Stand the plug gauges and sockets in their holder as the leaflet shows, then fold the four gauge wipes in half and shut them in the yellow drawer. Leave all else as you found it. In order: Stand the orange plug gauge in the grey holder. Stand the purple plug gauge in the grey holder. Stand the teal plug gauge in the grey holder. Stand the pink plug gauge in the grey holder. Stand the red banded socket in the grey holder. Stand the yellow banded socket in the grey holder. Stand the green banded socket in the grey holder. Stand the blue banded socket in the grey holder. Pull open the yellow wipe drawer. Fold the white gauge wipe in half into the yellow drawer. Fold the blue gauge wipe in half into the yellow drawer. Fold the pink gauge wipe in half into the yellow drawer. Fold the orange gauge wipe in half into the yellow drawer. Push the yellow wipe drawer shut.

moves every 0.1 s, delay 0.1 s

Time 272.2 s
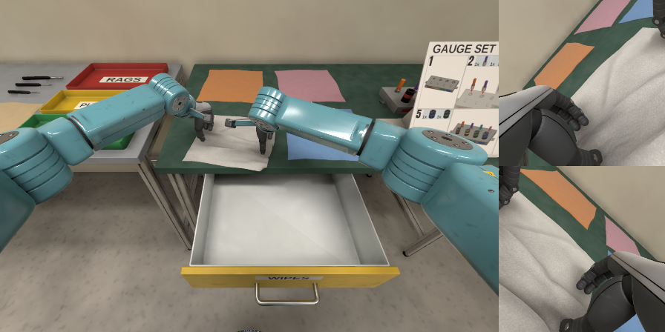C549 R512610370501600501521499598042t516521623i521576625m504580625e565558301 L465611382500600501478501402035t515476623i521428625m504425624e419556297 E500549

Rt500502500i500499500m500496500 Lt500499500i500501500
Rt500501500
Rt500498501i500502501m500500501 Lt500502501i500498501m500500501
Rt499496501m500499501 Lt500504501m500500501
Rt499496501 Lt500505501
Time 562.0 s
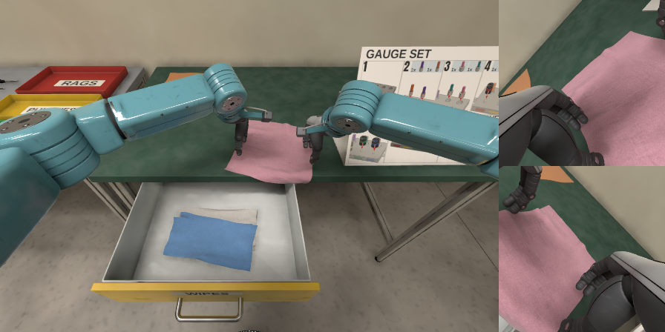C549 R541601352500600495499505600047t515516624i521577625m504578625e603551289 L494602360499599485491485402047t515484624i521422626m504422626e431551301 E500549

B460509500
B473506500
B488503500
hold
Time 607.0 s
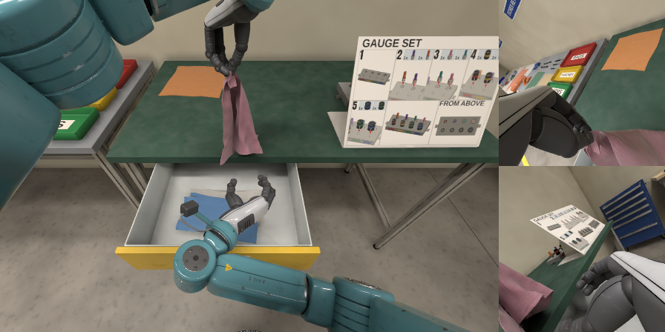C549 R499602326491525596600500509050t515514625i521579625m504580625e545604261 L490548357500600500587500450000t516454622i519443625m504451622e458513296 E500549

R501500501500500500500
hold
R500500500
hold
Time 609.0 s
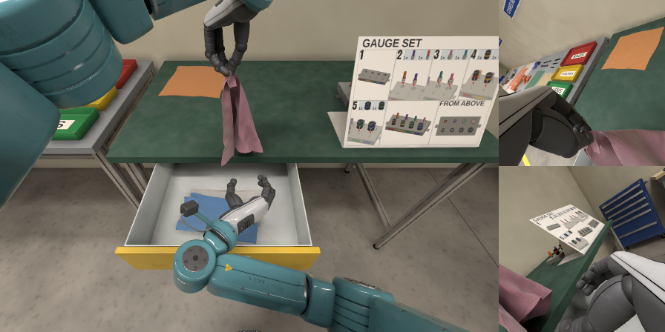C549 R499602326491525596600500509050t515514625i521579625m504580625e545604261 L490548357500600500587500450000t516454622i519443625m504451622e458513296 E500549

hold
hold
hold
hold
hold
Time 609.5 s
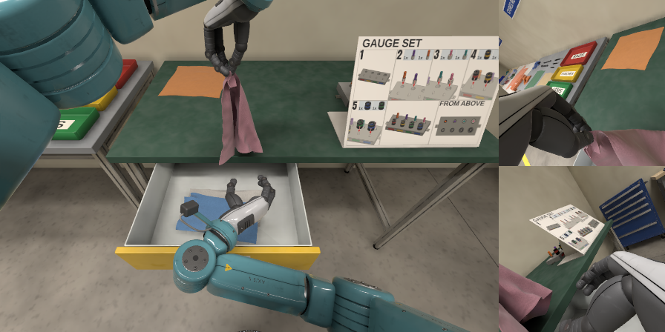C549 R499602326491525596600500509050t515514625i521579625m504580625e545604261 L490548357500600500587500450000t516454622i519443625m504451622e458513296 E500549

hold
hold
hold
R494496502500498500500t500504500i500497500m500496500
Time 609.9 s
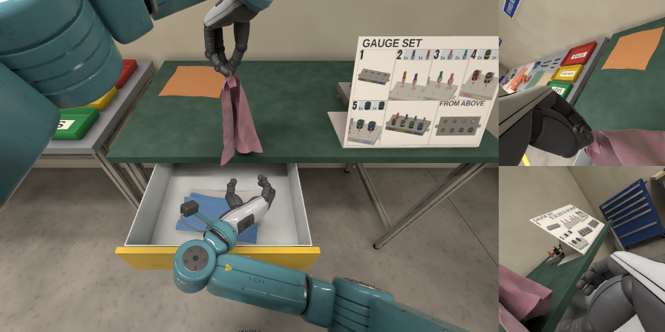C549 R499602326491525596600500509050t515514625i521579625m504580625e545604261 L490548357500600500587500450000t516454622i519443625m504451622e458513296 E500549

R487492504500496500500i500498500m500499500
R484490505499495500500t501513498i500492499m500496499
R484490506499495500500t500501500i500499500m500499500e493493512
R484490506499495500500t500508499i500494499m500496499e494490516
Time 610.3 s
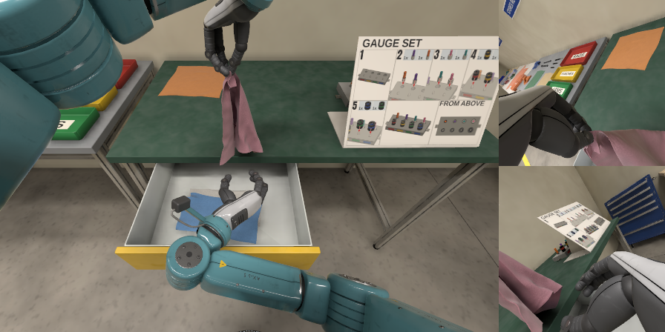C549 R493598328485526596599500515037t516523624i521573625m504576625e542601264 L490548357500600500587500450000t516454622i519443625m504451622e458513296 E500549

R484490507499496500500t499497500i500501500m500498500e492490514
R484493513499500500500t500497500e484489510
R486496521499504499500e479484511
R491500523499505500500e483482514
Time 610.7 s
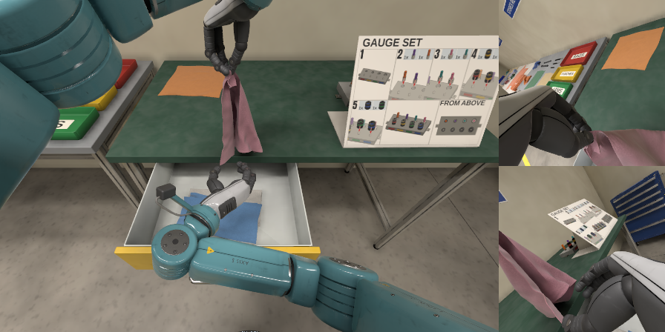C549 R486595333486527595599500515039t515520624i521574625m504574625e536596269 L490547356500600500587500450000t516454622i519443625m504451622e458513296 E500549

R496502520499504500500e490484515
R499504518499503500500e493486513
R500503517500503500500e493489509
R500502511
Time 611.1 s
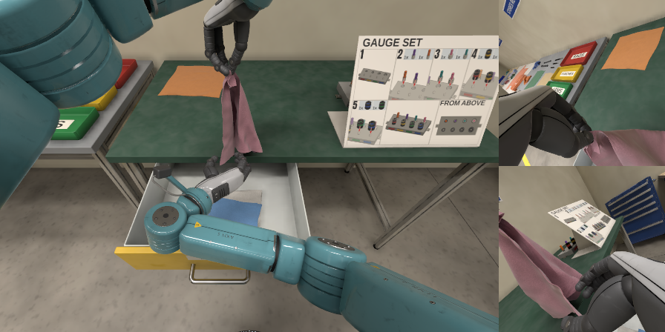C549 R485596341491527596600500509040t515519624i521574625m504574625e532590274 L490548356500600500587500450000t516454622i519443625m504451622e458513296 E500549

hold
R500500500
hold
hold
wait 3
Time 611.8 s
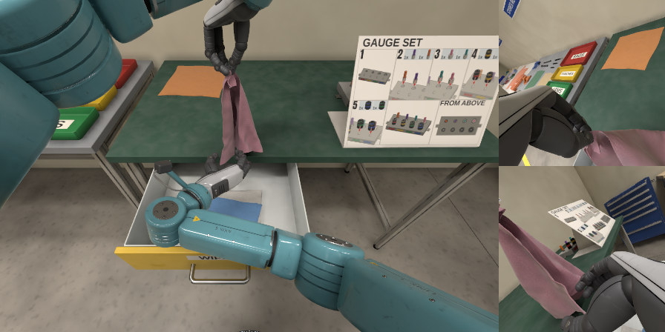C549 R485596342491527596600500509040t515519624i521574625m504574625e531589274 L490548356500600500587500450000t516454622i519443625m504451622e458513296 E500549

Rt500500501
Rt500504500i500496500m500496500
Rt500505500
Rt500505500i500496500m500496500
Rt500504500i500496500m500496500
Rt500504500i500496500m500496500
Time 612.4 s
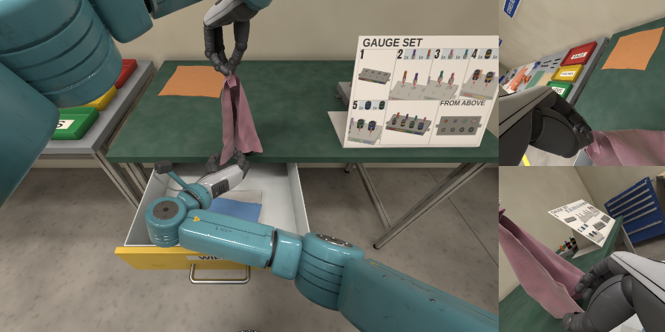C549 R485596342491527596600500509030t515524624i521569625m504569625e531589274 L490548356500600500587500450000t516454622i519443625m504451622e458513296 E500549

Rt500504500i500496500m500496500
Rt500504500i500496500m500496500
Rt500504500i500496500m500496500
Rt499504500i500496500m500496500
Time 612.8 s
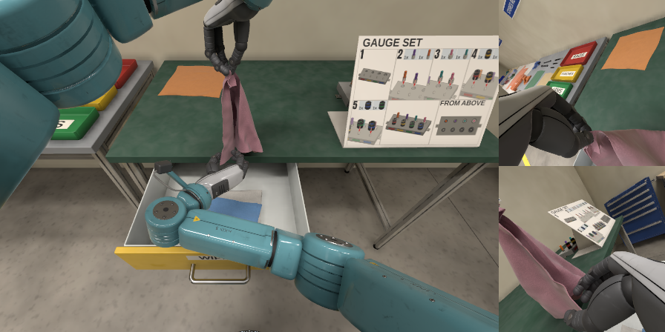C549 R485596342491527596600500509020t516529624i521564625m504564625e531589274 L490548356500600500587500450000t516454622i519443625m504451622e458513296 E500549

Rt499504500i500496500m500496500
Rt500504500i500496500m500496500
Rt500504500i500496500m500496500
Rt500504500i500496500m500495500
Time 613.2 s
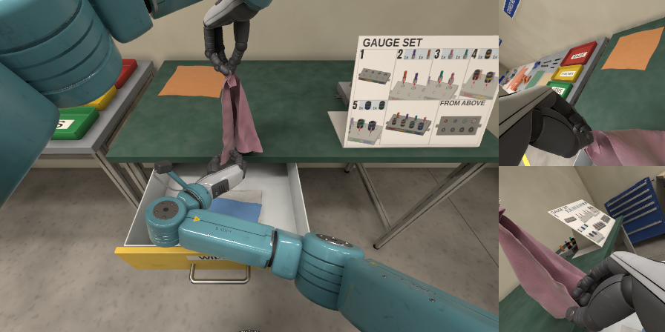C549 R485596342491527596600500509011t515534624i521559625m504559625e531589274 L490548356500600500587500450000t516454622i519443625m504451622e458513296 E500549

Rt500504500i500496500m500495500
Rt500505500i500496500m500495500
Rt500505500i500495500m500495500
Rt500505500i500495500m500495500
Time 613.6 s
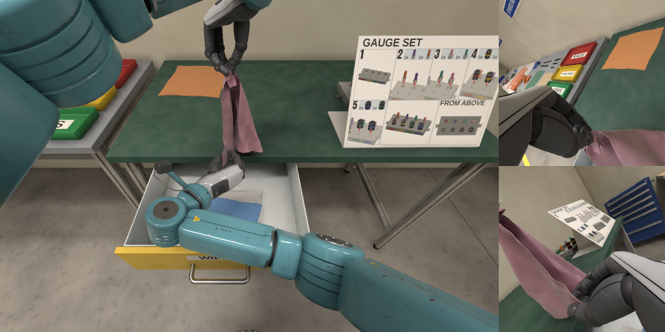C549 R485596342491527596600500509000t515539625i521555625m504553625e531589274 L490548356500600500587500450000t516454622i519443625m504451622e458513296 E500549

Rt500505500i500495500m500495500
Rt500507500i500494499m500494500
Rt500505499m500498499
Rt501518494i499488496m501493497
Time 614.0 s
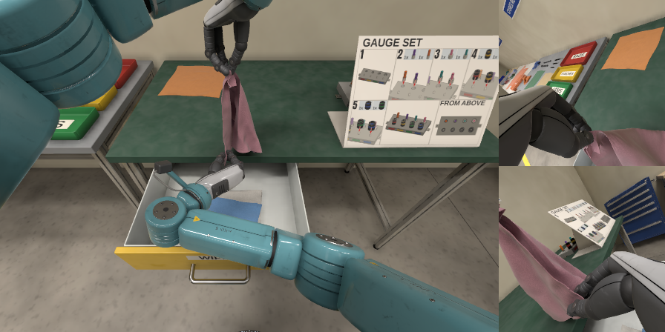C549 R485596342491527596600500509000t516539626i522552626m504550627e531589274 L490548356500600500587500450000t516454622i519443625m504451622e458513296 E500549

Rt502530488i497480491m501489494
Rt503536484i497477488m501487493
Ri496477489
hold
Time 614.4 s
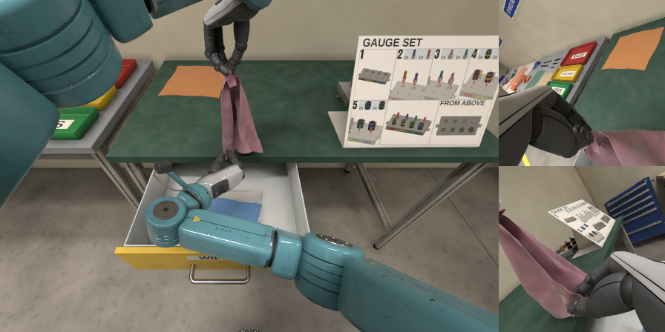C549 R485596342491527596600500509000t516541626i522552626m505547625e531589274 L490548356500600500587500450000t516454622i519443625m504451622e458513296 E500549

hold
hold
hold
hold
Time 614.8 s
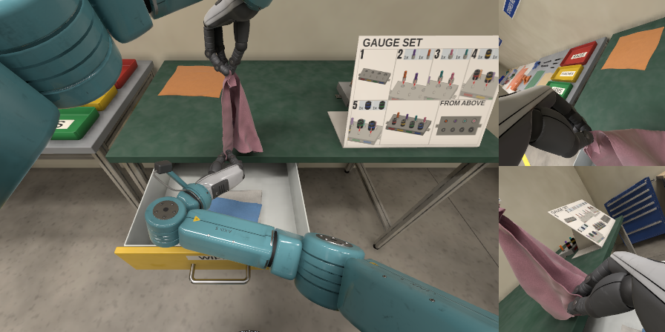C549 R485596342491527596600500509000t516541626i522552626m505547625e531589274 L490548356500600500587500450000t516454622i519443625m504451622e458513296 E500549

hold
R501500500499500499500 L499499500500501500500
R505498500497496496500 L494499500500507500500
R509497499494492493500 L489499499500514500500e467492503
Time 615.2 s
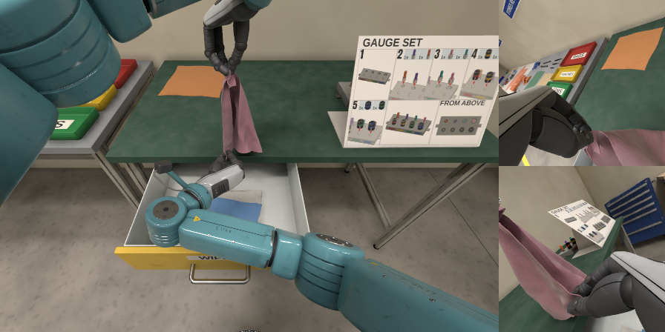C549 R486596342490529595599498511000t516541626i522552626m505547625e533590275 L489547356500600500585500447000t516454622i519443625m504451622e455513297 E500549

R511496499492489492500 L486500498500517500500e461488501
R512494499492489491500 L486500497500518500500
R512494499492489491500e528498514 L487501497500518500500
R511493500492490491500e526494514 L487501497500518500500
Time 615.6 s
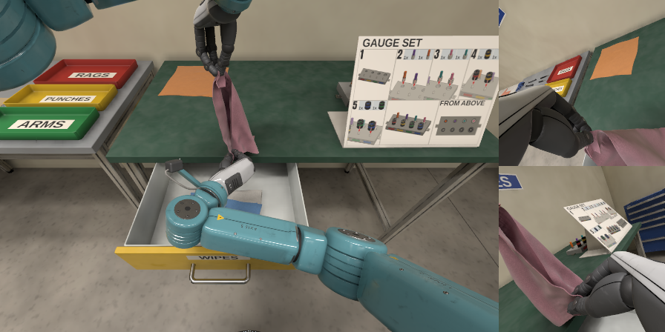C549 R491595342480542588595488527000t516541626i522552626m505547625e545591279 L484548355500600500568500427000t516454622i519443625m504450622e440510297 E500549

R511493500493490491500e524494512 L487502496500518500500
R511493500493489491500e524491512 L487502496500518500500
R510493501492489491500e523489512 L487503497499518500500
R510492501492490491500 L488503497499518500500
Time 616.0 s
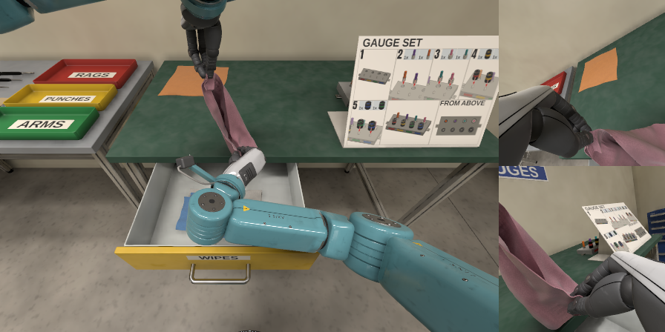C549 R495592341473554580588480543000t516541626i522552626m505547625e555587285 L478549354500600501547501412000t516454622i519443625m504450622e426510296 E500549

R509491501492490491500 L488504497499518500500
R509491501492489491500 L488505496500518499500
R508490501492489491500 L488505496500518499500
R508490501492489491500 L489505496500517500500
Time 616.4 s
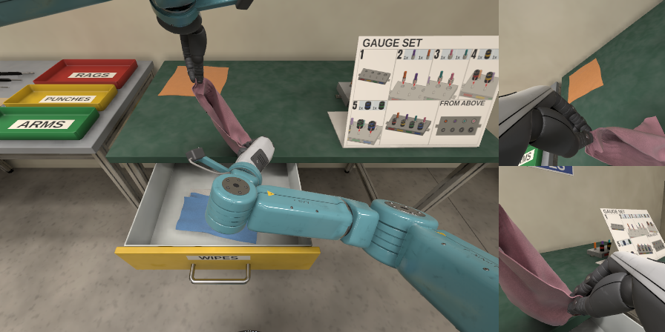C549 R498589341470567568577475559000t516541626i522552626m505547625e563584288 L473551352500600500522500402000t516454622i519443625m504450622e414513294 E500549

R508490501492490491500 L489505496500517500500
R508491501492490491500 L490506496500518500500
R507489502492489491500 L490505496499518500500
R506489502492489491500e513484509 L490506496499518500500
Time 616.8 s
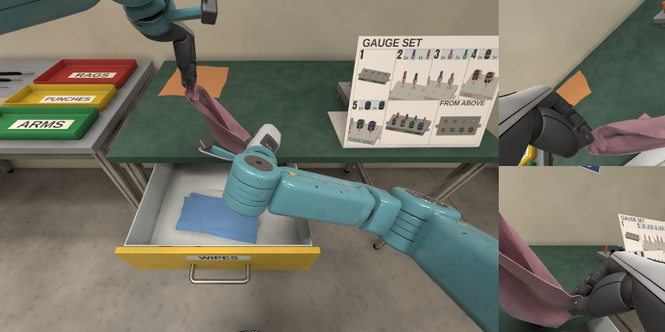C549 R502585341470578555563473573000t516541626i522552626m505547625e569579291 L469553351500600500497500400000t516454622i519443625m504450622e405517291 E500549

R506489502492489491500 L491507496500518500500
R506489502492490491500 L491507496500518500500
R506488502492490491500 L491507496500518500500
R505488502492489491500 L491507496500518500500
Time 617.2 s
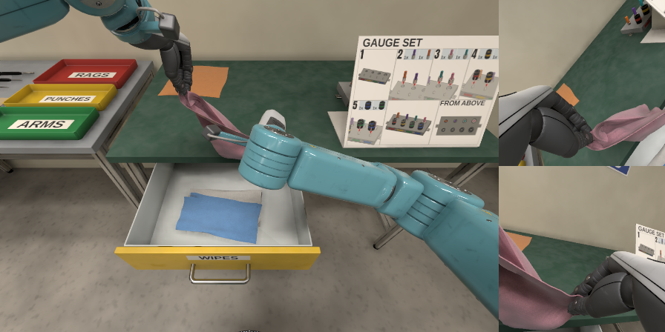C549 R504581342474587541548475584000t516541626i522552626m505547625e573572294 L465556349500600501471500404000t516454622i519443625m504450622e397522287 E500549

R504488502492489491500m500490495 L492508495500518500500
R504488502492489491500 L493508495499518500500
R503487502492490491500 L493509495499518500500
R503487502492490491500 L493508496500518499500
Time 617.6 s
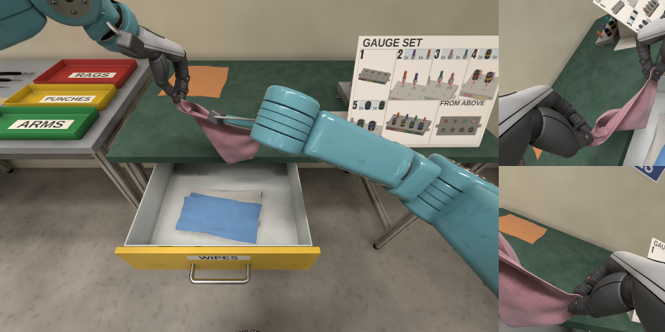C549 R506576342480594527531480593000t516541626i522552626m505547625e574566297 L462559347500600500447500415000t516454622i519443625m504450622e392526284 E500549

R502487502492489491500 L493509495500518500500
R502488503492489491500 L494509495500518500500
R501487503492490491500 L495510495500518500500
R501487503492490491500e498478507 L495510495500518500500
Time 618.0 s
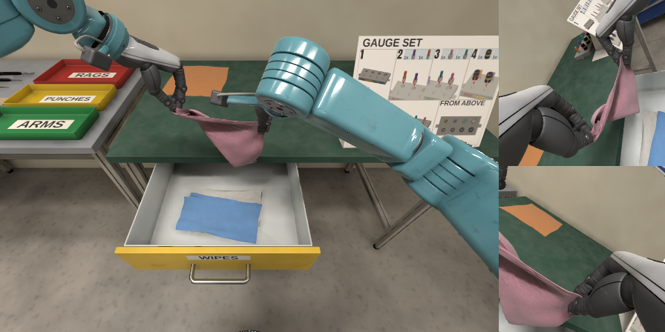C549 R507571342490599514514488598000t516541626i522552626m505547625e573559299 L460563345500600500427500432000t516454622i519443625m504450622e389531282 E500549

R500486502492489491500e499473507 L495509495500518500500
R500487502492490492500e500472506 L496509495499517500500
R500492501495494495500e500481503 L498506497500511500500
hold
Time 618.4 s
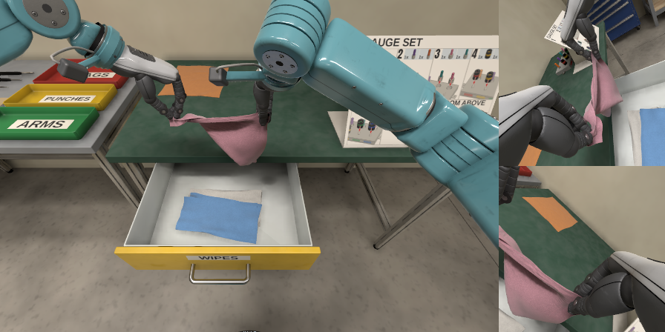C549 R507566342500600503500497600000t516541626i522552626m505547625e573548301 L458566343501600500414501450000t516454622i519443625m504449622e388534282 E500549

hold
hold
R500500501
hold
